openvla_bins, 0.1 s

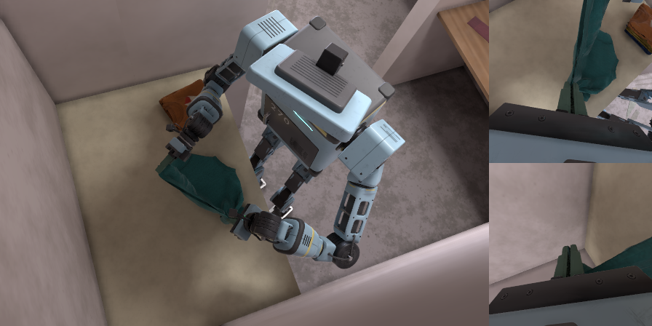R -294 24 1497, -66 75 -3, 11 14 98, 3. L -45 191 1456, -55 2 83, 51 -78 36, 3. Base. Camera 1670, 11 -36 -93

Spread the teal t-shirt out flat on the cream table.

123 137 133 130 128 126 10 123 137 133 125 129 127 12 128 128 128
